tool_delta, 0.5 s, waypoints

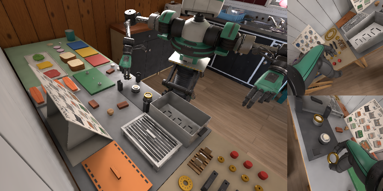R -67 580 875, 1 100 0, -10 0 -99, 42, tips 15 17 124, 23 74 125, 5 74 125, -10 41 58, -21 40 52. L 483 403 475, 1 100 0, 73 0 69, 64, tips 15 -7 125, 24 -86 126, 6 -86 125, -10 -40 66, -22 -39 59. Base. Camera 638, 5 65 76, 100 -7 0

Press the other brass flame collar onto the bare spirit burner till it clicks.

R566575485500500491485t502524495i499488497m500488496r500501498l500501499 L500500500500500500501t500500500i500500500m500500500r500500500l500500499 B500500500
